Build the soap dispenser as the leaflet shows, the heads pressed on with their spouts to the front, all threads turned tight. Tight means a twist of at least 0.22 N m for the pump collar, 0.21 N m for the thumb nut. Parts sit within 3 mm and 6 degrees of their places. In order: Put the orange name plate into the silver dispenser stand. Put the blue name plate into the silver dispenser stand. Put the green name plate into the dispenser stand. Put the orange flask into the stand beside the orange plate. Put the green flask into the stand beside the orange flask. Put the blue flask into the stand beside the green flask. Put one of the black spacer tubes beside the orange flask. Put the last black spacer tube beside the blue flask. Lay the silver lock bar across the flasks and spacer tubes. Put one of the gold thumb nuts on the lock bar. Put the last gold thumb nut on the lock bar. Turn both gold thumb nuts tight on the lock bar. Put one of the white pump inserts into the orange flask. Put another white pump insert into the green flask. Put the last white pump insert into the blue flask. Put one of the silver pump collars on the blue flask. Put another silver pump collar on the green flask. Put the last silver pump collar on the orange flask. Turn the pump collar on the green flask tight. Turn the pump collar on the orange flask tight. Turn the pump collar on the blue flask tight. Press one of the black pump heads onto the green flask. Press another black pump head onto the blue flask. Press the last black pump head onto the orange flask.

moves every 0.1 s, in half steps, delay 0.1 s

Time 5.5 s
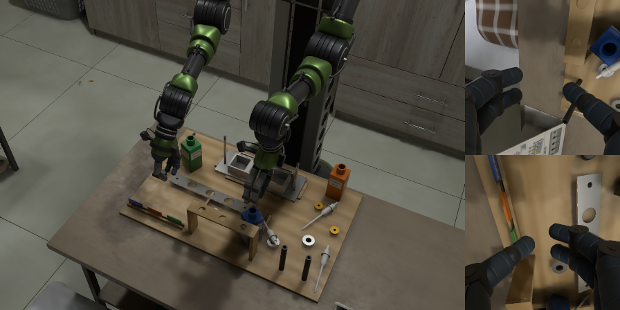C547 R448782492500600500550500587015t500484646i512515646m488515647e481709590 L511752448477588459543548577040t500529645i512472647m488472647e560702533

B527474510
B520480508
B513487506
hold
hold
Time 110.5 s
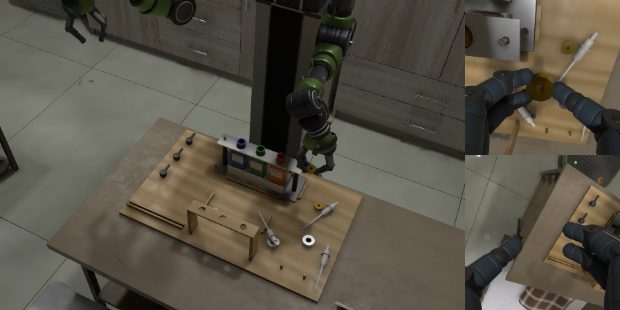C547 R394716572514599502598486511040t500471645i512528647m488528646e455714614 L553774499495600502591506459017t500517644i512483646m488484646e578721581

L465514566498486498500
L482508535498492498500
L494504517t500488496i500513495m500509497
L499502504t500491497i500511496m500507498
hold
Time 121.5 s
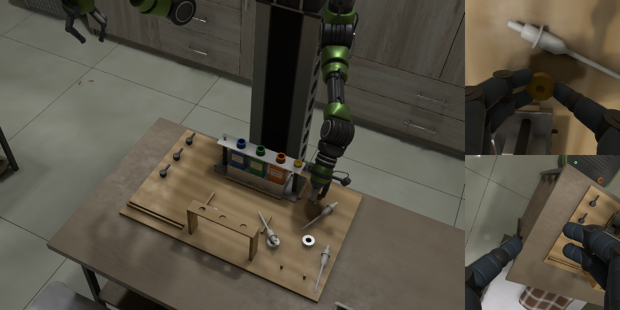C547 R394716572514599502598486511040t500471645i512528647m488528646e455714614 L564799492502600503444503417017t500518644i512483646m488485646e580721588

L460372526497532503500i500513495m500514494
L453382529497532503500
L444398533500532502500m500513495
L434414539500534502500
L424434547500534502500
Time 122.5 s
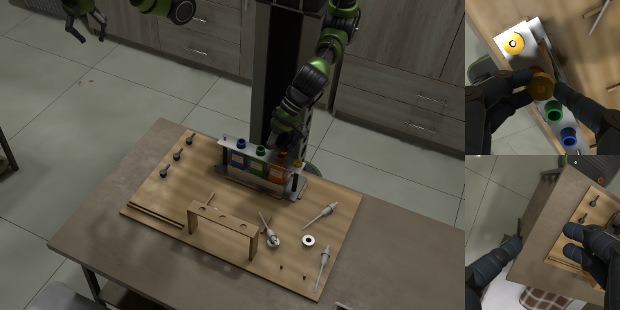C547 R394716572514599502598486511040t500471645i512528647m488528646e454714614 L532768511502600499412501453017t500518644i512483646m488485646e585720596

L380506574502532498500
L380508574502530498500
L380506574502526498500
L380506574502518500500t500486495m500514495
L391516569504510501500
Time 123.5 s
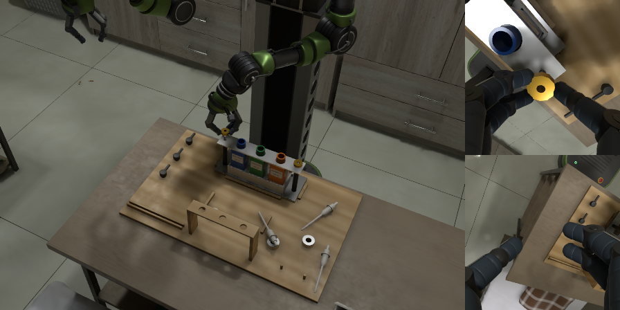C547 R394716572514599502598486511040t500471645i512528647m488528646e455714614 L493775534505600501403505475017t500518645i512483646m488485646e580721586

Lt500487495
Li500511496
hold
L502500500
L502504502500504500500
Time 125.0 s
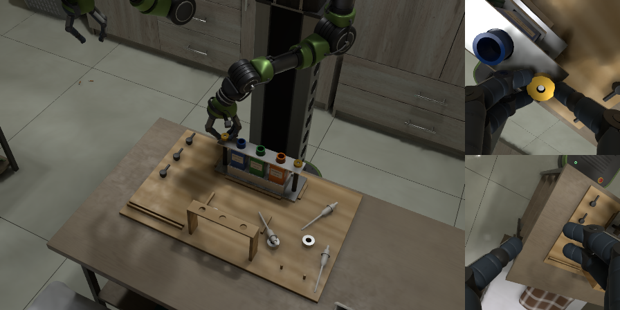C547 R394716572514599502598486511040t500471645i512528647m488528646e455714614 L494781535506600500400506498017t500518645i512483646m488485646e579721585

L503500503500618500500
L503500503500620500500t500486495i500512495m500513495
L504500501500622500500
L504500501500622500500
L502500500502622500500
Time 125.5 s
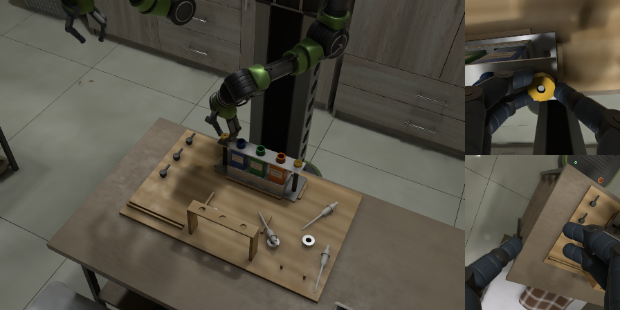C547 R394716572514599502598486511040t500471645i512528647m488528646e455714614 L494781535504600494442507581017t500518645i512484645m488485646e571720578

L502500500502622500500
L502500500502614500500t500485495m500514495
L502498500500582500500i500513495
hold
hold
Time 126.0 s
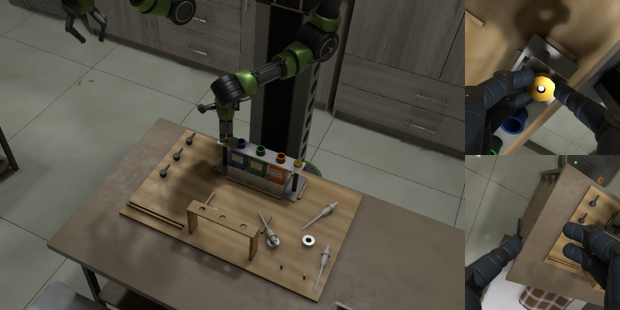C547 R394716572514599502598486511040t500471645i512528647m488528646e455714615 L494781535499600494500506600017t500518645i512484645m488485646e564719573

Lt500486495i500512496m500513495
hold
Lt500487495i500511496m500512495
Lt500488496
Li500510496
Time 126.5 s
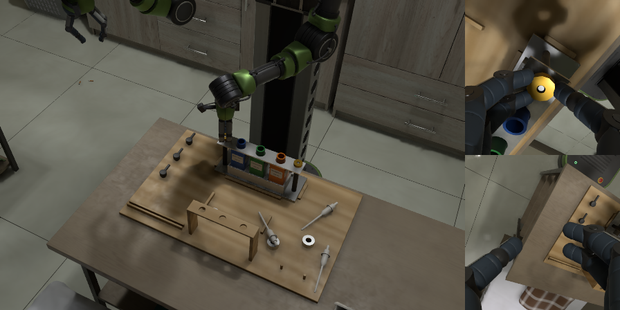C547 R394716572514599502598486511040t500471645i512528647m488528646e455714615 L494781535500600494500506600017t500518645i512483646m488485646e563719573

R504500501 L500500500500500500500t500491497i500508497m500509497
R510506492500494500500 L500500500500502500500t500496499i500503499m500504499
R519518479500488502500 L500500500500504500500t500501500i500499500m500499500
R536538457500478502500 L500498502t500502500i500498500m500498500
R553556434497468503500 L502494500498500502500t500503500i500497500m500497500
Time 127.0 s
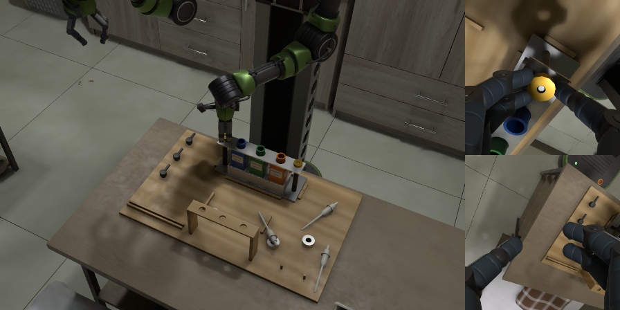C547 R396718569514599502598486517040t500471645i512528647m488528646e457715615 L494781535500600494502506600021t500520645i512482646m488483647e563719573

R567570416497460503500 L502474498495484505500t500504500i500496500m500496500
R575576410497456503500 L506450493492464510500t500508500i500491500m500489499
R577578408497456503500 L507430477492428510500
R579578409497456503500 L509424457496398507500i500494501m500493500
R577578406495456503500 L509440428501374504500
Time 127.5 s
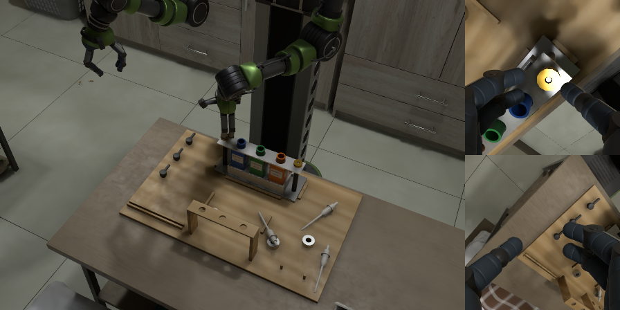C547 R411734550510599505588489546040t500471645i512528647m488528646e467717616 L495771531498599489468510594038t500528645i512473646m488473646e568720576

R578580404495456503500 L508464408505364503500
R576580404495456503500 L505484393506360501500
R574580403495456503500 L504494386505360503500
R573578405495456503500 L504496384503360503500
R575578408495456503500 L506496385503362503500
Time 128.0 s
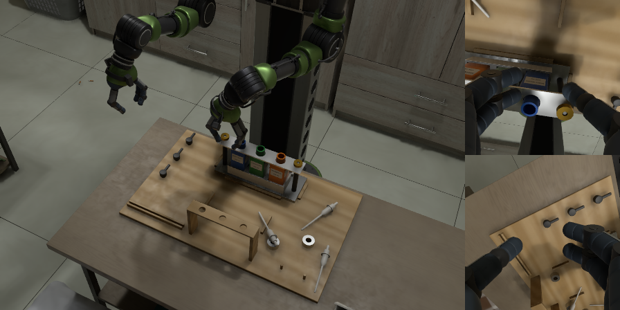C547 R428753527506600506567492574040t500471645i512528647m488528646e471717614 L496767507505600497401506513040t500529645i512472647m488472646e568719572

R575576410495458503500 L506494385503362503500
R570574413497458503500 L504496384503366503500
R556560428497466503500 L503502390502388502500
R540542447498474502500 L501508400500418500500
R522522472496486501500 L500510433498452500500
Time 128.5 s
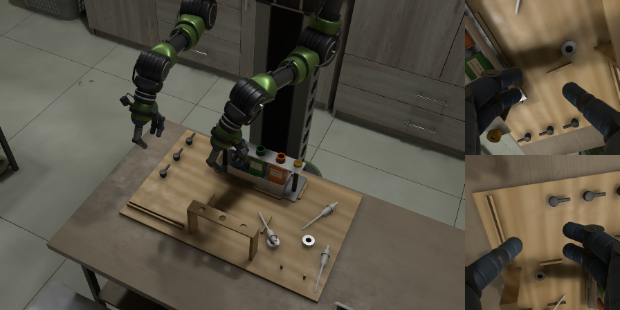C547 R440767511502600506545494589040t500471645i512528647m488528646e473715607 L496767484504600504424505436040t500529645i512472647m488472646e562716562

hold
R504500501498498500500
L502498502
hold
hold
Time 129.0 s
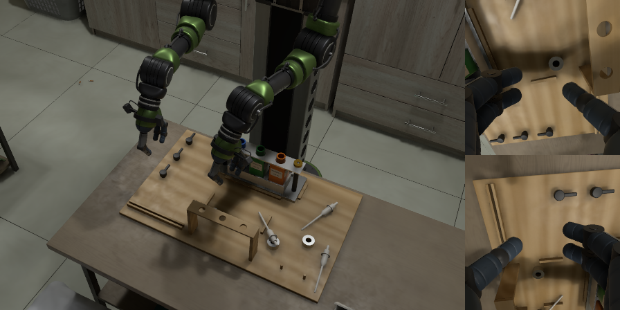C547 R441767510502600505544495590040t500471645i512528647m488528646e473715606 L496768481504600503427505431040t500529645i512472647m488472646e560715560

hold
R498500500
hold
R498500502
hold
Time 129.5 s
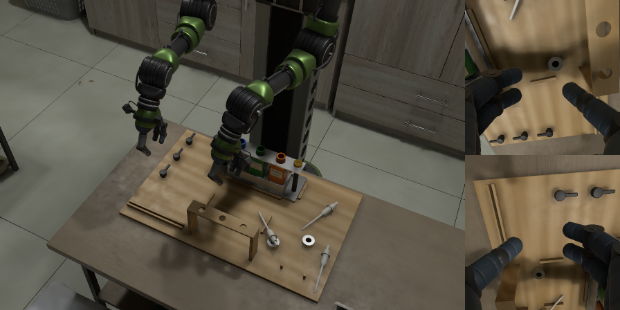C547 R441768510502600505544495590040t500471645i512528647m488528646e473715606 L496768481504600503427505431040t500529645i512472647m488472646e560715560

hold
hold
L500500500
B495504500
B485511501
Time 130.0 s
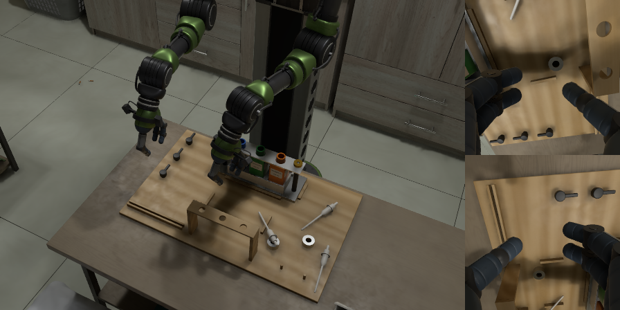C547 R441768510502600505544494590040t500471645i512528647m488528646e473715606 L496768481504600503427505431040t500529645i512472647m488472646e560715560

B473519501
B463527502
B455533502
B449537503
B446538503
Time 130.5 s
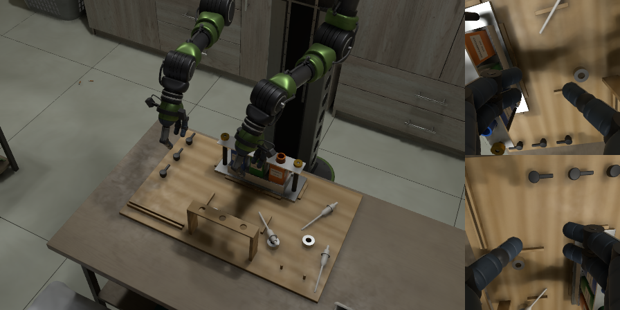C547 R467767522502600505543495590040t500471645i512528647m488528646e495715617 L522768493504600503428505431040t500529645i512472647m488472646e582715571

B447538503
B451535502
B458530502
B467524502
B478517502
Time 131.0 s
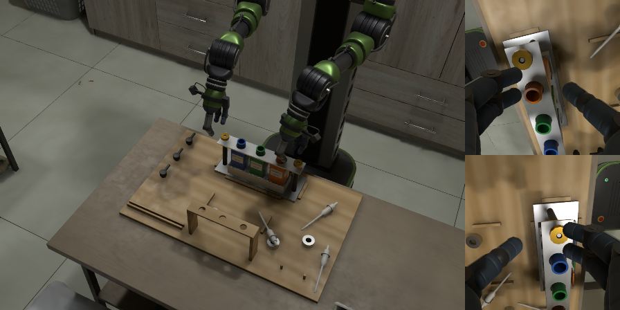C547 R491767532502600505543495590040t500471645i512528647m488528646e521715628 L546768504503600503428505430040t500529645i512472647m488472646e608715583

B489508501
hold
hold
hold
hold
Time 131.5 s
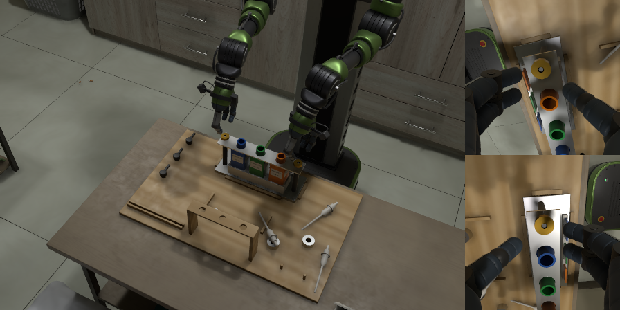C547 R492768533502600505542494590040t500471645i512528647m488528646e523715630 L548768505504600504428505430040t500529645i512472647m488472646e611715585

hold
hold
hold
hold
hold
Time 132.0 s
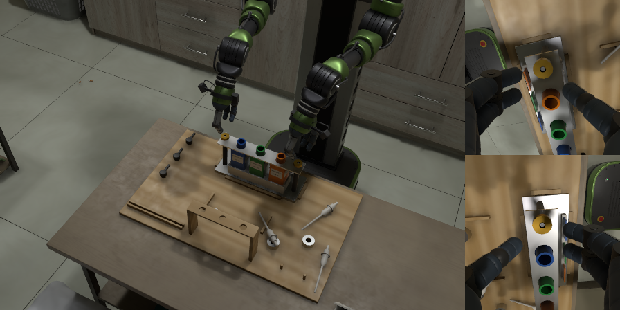C547 R493768534502600505542495590040t500471645i512528647m488528646e524715630 L549768505503600503429505430040t500529645i512472647m488472646e611715585

hold
R500498502
hold
R505510503t500502499i500498499 L503510503t500499500i500501500m500501500
R507542504t500510498i500492498m500494499 L505542503t500490498i500508498m500507499
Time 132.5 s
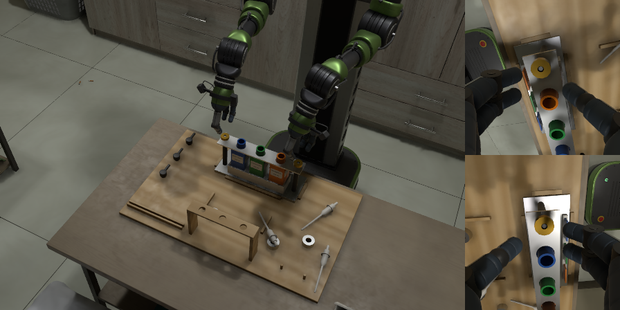C547 R493769534502600505542495590038t500472645i512527646m488528646e524715630 L549769505504600503428505430039t500528645i512472647m488472646e611715585

R510562502t500502500i500498500m500499500 L507562504t500499500i500501500m500501500
R506552501t500511497i500491498m500491498 L505550503t500489497i500509498m500509498
Rt500497501i500501501m500500501 L503524503t500503501i500499501m500500501
hold
Lm500497501
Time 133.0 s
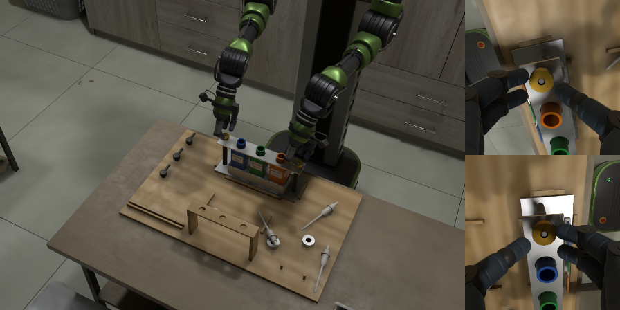C547 R494777533502600505542495590031t500475645i512524646m488524646e524715630 L550777505504600503428505430032t500525645i512476647m488476647e612715586

R501498504
hold
hold
R502498502
L502496502
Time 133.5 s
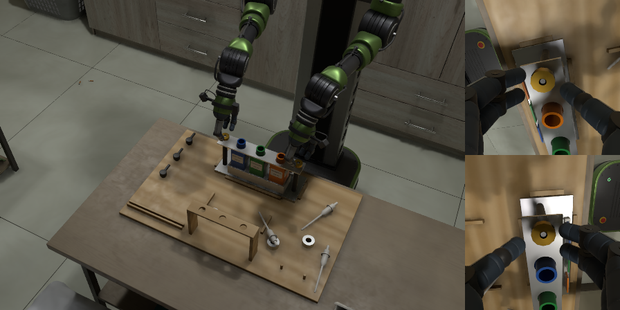C547 R494777534502600505542495590033t500474645i512524647m488524647e524715630 L550777506504600503429505430034t500526645i512475647m488475647e612715586

R503498505 L502496502
hold
hold
hold
R500508502 L500508502
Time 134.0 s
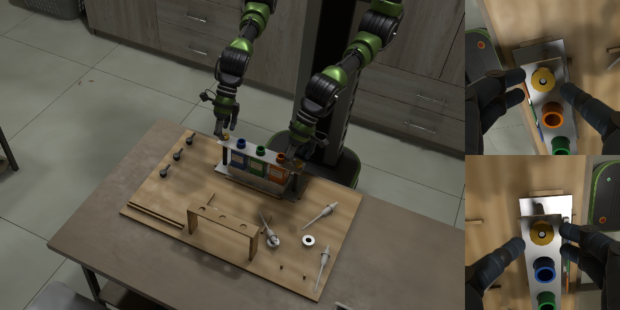C547 R494776534502600505542495590033t500474645i512524647m488524647e524715631 L550776506504600503429505430034t500526645i512475647m488475647e612715586

R498518502 L498518502
R498526502498498500500 L498528502500498500500
R498526502 L496528501
R500518502 L498518502
R500508502500500500500 L500508502500500500500
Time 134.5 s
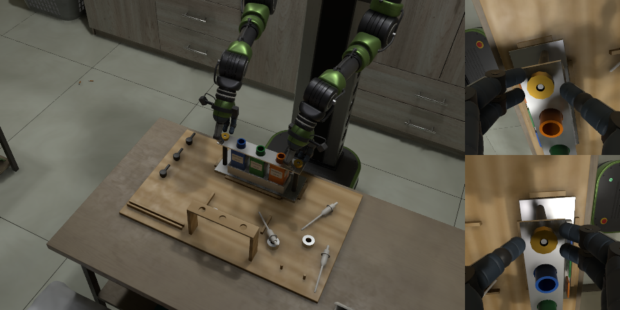C547 R494781534502600504542495591034t500474645i512524647m488524647e524715631 L549781506504600504429505430034t500526645i512475647m488475647e611715585

hold
hold
R502498502500502500500t500504500i500496500m500496500 L502498502500502500500t500496500i500505500m500504500
R502498500500504500500i500495500m500495500 L500498502500504500500m500505500
R502498500500508500500t500505500i500495500m500495500 L500498502500508500500t500496500i500505500m500505500
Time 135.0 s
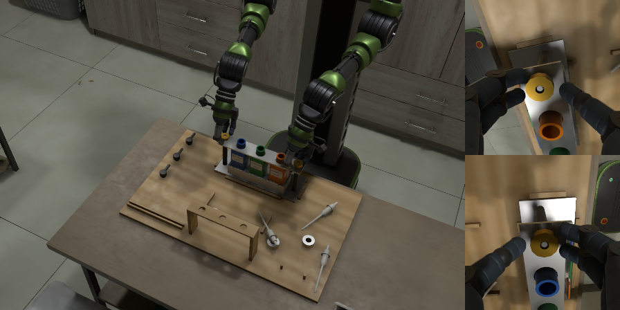C547 R494781534502600505543495590028t500477645i512522647m488522647e524715630 L549781506504600504428505430029t500524645i512478647m488478647e611715585

R502498500500512500500t500501500i500499500m500499500 L500500502500512500500t500496500i500504500m500504500
R500498502500522500500t500508498i500494498m500494498 L500500502500522500500t500494498i500506498m500504498
R500498502500538500500t500517494i500487496m500486496 L500498502500538500500t500485494i500513495m500511496
R499500504500570500500t500523490i500482493m500481493 L500498502500570500500t500479490i500519492m500517493
R499500504500600500500t500516493i500488496m500486495 L499498504500602500500t500487494i500514495m500510496
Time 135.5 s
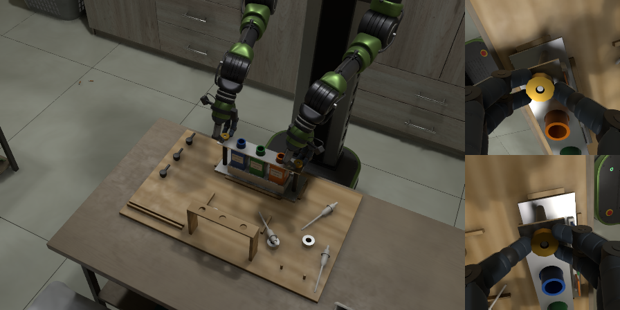C547 R494781534504600504561494579017t500483644i512516646m488517646e524715629 L549782506505600503415506447017t500517643i512482646m488484645e611715584

R499498504500622500500t500514495m500488496 L499496504500622500500t500491497i500510497m500507498
R499498506500630500500t500511496i500491497m500490497 L501496504502630502500t500489496i500512496m500509497
R501498506500632502500t500510497i500492498m500491498 L501496504502632502500t500486494i500515495m500511496
R501498506500632502500t500509497i500493498m500492498 L501496504502634502500t500484493i500516494m500513495
R501500504500632500500t500508497i500494498m500493497 L501496504502634502500t500484494m500512496
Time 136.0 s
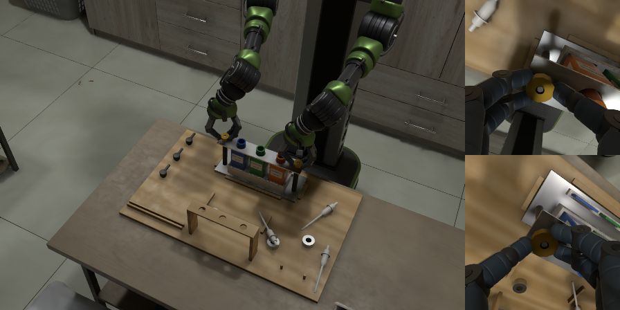C547 R494781534506600499600494499018t500482644i512516646m488517646e525710619 L549782506506600498407506536017t500517643i512482646m488484645e608710574

R501500504500632500500t500506498i500495499m500494498 L501496504502632500500i500515495
R501500504500632500500t500505498i500497499m500495498 L502496502502632500500t500485494
R503500505502632500500t500505499m500496499 L502496502502632500500
R503500505502632498500 L502496502502632500500t500487495i500513495m500510496
R503500505500632498500t500507498i500496499m500495498 L502496502500632498500t500488496i500512496m500509497
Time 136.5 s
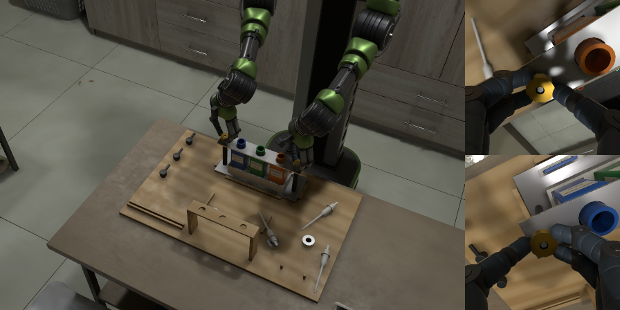C547 R494782535503600495556494417019t500481645i512516646m488517646e520701604 L550782507501600495477505597016t500517643i512483646m488484645e599700562

R503500505500632498500 L502496502500634498500t500489496i500511496
R503500505500632498500m500495499 L502496502500634498500m500508497
R503500503500632498500t500506498i500497499 L502496502500634498500t500490496i500510497m500507498
R503498503500632498500 L502496502500632498500i500509497
R503500503500632500500 L502496502500632500500
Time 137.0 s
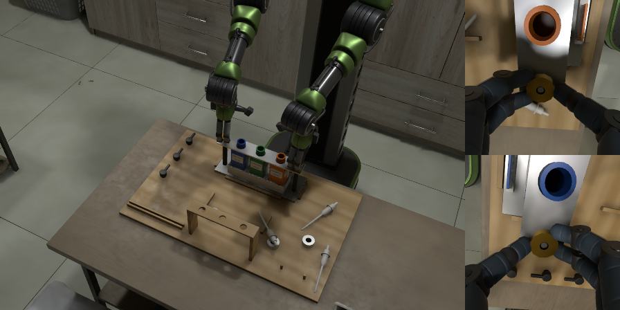C547 R494782535498600495454495411018t500482645i512516646m488518646e514695599 L550782506496600497574505567017t500518644i512483646m488484645e590694559

R503500503500632500500 L502498502498634500500t500490497m500506498
R504500501498632500500 L500498502498634500500
R502500500498632498500 L500498502498634498500
R502500500498632498500 L500498500498632498500i500508497
R502500500498632498500 L500498500498634500500t500491497i500507498
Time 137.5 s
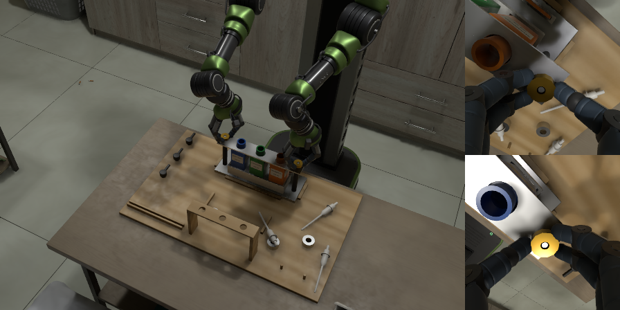C547 R495782534495600500401495487018t500482644i512517646m488518647e512702609 L550782506495600503597506478017t500518644i512483646m488485645e592701569

R500500500498632500500 L500498500498634500500m500504499
R500500500498634502500 L500498502496634501500t500492497
R500498500498634502500 L500498502496632501500i500507498
R500498500498634502500 L500498502498632502500i500506498
R498500500498632502500 L498498502498632502500m500503499
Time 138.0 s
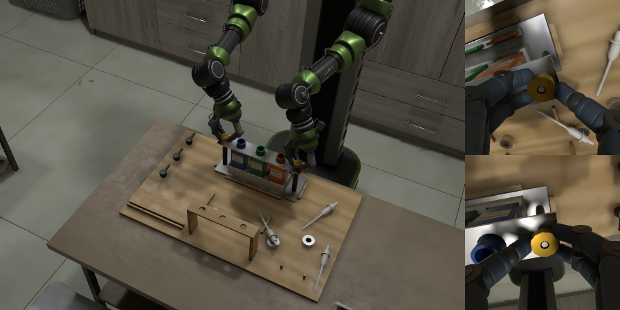C547 R495782534497600505427494568018t500482644i512517646m488517647e517711623 L550782506498600506545507411018t500518644i512483646m488485645e602711580

R498500502498632502500 L498498502498634502500
R498498502498632502500t500505499m500495498 L498498502498634502500
R498498502497626503500 L498498502498626502500
R498498500495590503500 L498498500497588503500
Ri500498500m500497499 L500498500497546503500t500494498
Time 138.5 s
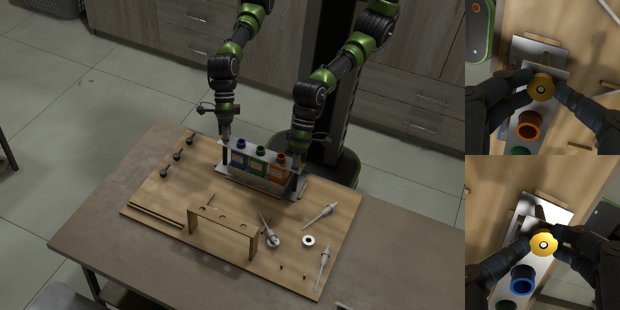C547 R494782534502600506512494599018t500481645i512516646m488517646e522715630 L549782506503600506454506411018t500518644i512482646m488484646e609715585

Rt500505499 Lt500495499i500505498m500502499
Rt500504499 Li500506498m500503499
Rt500503499m500497499
Rt500502499i500499500m500498499 Lt500496499i500505499m500503499
Rt500501500m500499500 Lt500499500i500502500m500501500
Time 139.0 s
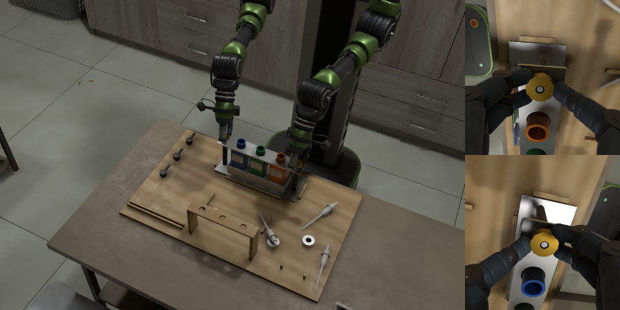C547 R494782534501600505515495599019t500481645i512517646m488518646e523715631 L549782505503600505451506413018t500518644i512481647m488483646e610715585

R502498500500496500500t500499500i500501500m500501500 L502498500500496500500t500501500i500499500m500499500
R502498500500490500500t500498500i500502500m500502500 L502496500500490500500t500502500i500498500m500498500
R502496500500476500500t500496500i500504500m500503500 L504496501500476500500t500504500i500497500m500497500
R502496502502442502500t500495500i500504500m500504500 L503496503500442500500t500504500i500496500m500496500
R502496502500406502500t500495500i500506500m500506500 L503496503500406500500
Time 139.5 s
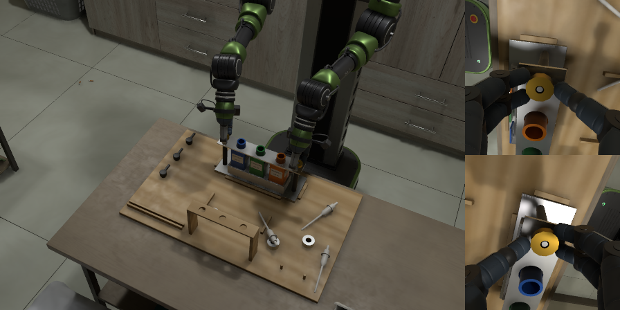C547 R494782534501600505501495600026t500478645i512521646m488521647e522715630 L549781505502600505464506407025t500521644i512478647m488480646e610715585

R503496503500378500500i500504500m500504500 L503496503500380498500t500502500i500497500m500496500
R502496502498368500500 L504496501498368498500t500502500
R502498502498366500500 L502498500498366498500t500502501
R502498502498366500500 L502498500498366500500t500502501
R503498503500366500500 L502498500498366500500t500502501m500499501
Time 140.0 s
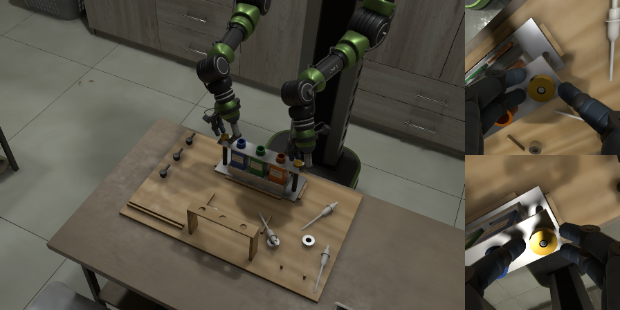C547 R494781534495600502415495553033t500474645i512525647m488525647e517711623 L550781506497600505560506421032t500525645i512475647m488476646e601710580

R503496503500366500500 L503498503498366500500
R501496504502366500500 L505496503500366498500m500499500
R501496504502366498500 L505496505500366498500
R501498504502366498500 L503496505500366498500
R501498504500366498500 L503498507500366498500
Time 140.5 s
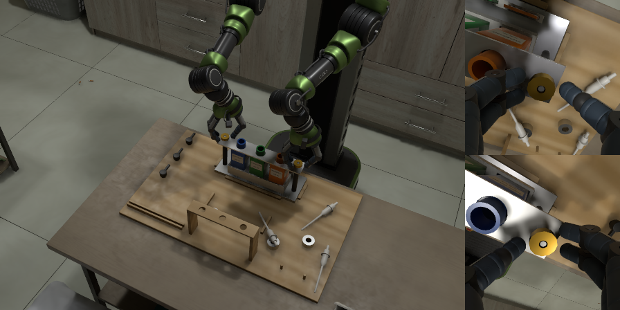C547 R494781535495600497409495459033t500474645i512525647m488525647e512701608 L550781506495600500600505507034t500526646i512475647m488475646e592701568

R501498504500366500500 L501498504500366500500
R501496504500366500500 L503496505500366500500
R501496504500366500500 L501496504500366500500
R501496504502366500500 L503496505500366500500
R501496504502366502500 L501498504502366500500
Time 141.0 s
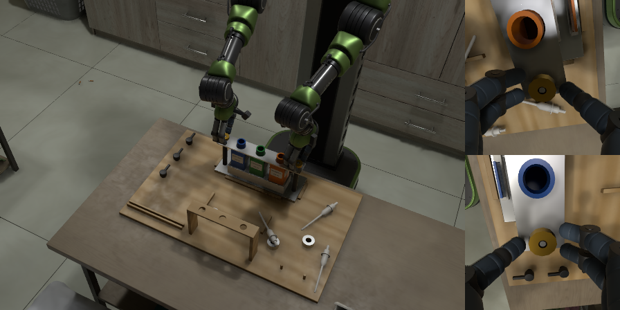C547 R494781535500600494484494401033t500474645i512525647m488525647e514695599 L550781506498600495549506587034t500526646i512475647m488475646e591694559

R499496504502366502500 L501496504502366500500
R499496504500366502500 L499496504500366500500
R500496502500366502500 L499498504500366500500
R499498504500366502500 L499498504500366500500
R500498502500366502500 L499498504500366502500
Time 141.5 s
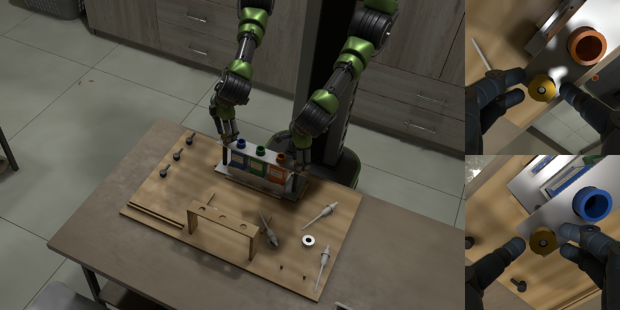C547 R494781534504600495567494426033t500474645i512525647m488525647e521702606 L549781506503600495464506593034t500526646i512475647m488475646e600701563

R498498502500366502500 L500498502500366502500
R500498500500366502500 L500498502500366502500
R500498500500366502500 L500498500500366500500
R502498500500366502500 L500498502500366500500
R500500502500366502500 L500500500500366500500
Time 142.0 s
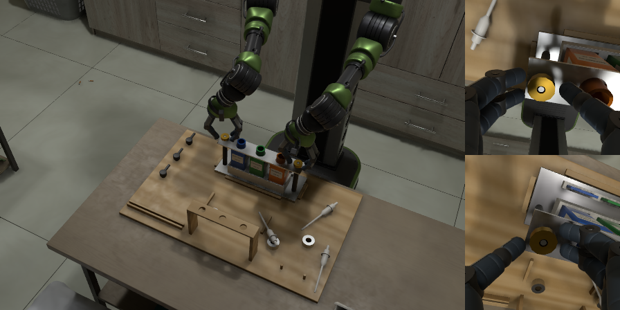C547 R494781534506600501599494515033t500474645i512525647m488525647e525711621 L549781506506600500402506521034t500526646i512475647m488475646e609711575

R502502502500366502500 L500500500498366502500
R500502500500368502500 L500502500498368502500
R500502500498376502500 L500502500498374502500
R500500498498410502500 L498500500498410502500
L498500500498450502500
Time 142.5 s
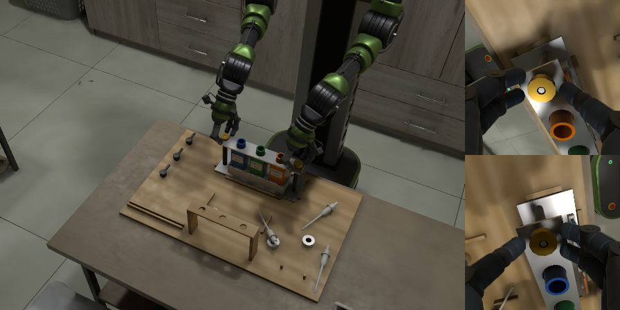C547 R494782534503600505548494587033t500474645i512525647m488525647e524715630 L549782506504600504424506435034t500526646i512475647m488475646e611715584

R500498500498482500500
hold
hold
hold
hold
